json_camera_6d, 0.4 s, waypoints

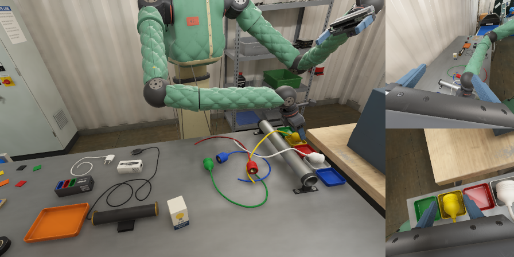R 474 18 848, 54 69 49, 8 54 -84, 62. L 488 -314 637, -73 63 -26, -41 -10 90, 110. Camera 571, -8 -84 -54
{"right": {"position": [0.474, 0.018, 0.848], "rotation": [0.840, -0.491, -0.232, 0.083, 0.537, -0.839], "gripper": 0.062}, "left": {"position": [0.488, -0.314, 0.637], "rotation": [-0.544, -0.769, -0.334, -0.414, -0.099, 0.905], "gripper": 0.110}}

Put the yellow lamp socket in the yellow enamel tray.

{"right": {"position": [0.379, -0.099, 0.842], "rotation": [0.761, -0.574, -0.301, 0.080, 0.543, -0.836], "gripper": 0.062}, "left": {"position": [0.488, -0.314, 0.637], "rotation": [-0.545, -0.769, -0.334, -0.414, -0.099, 0.905], "gripper": 0.110}}
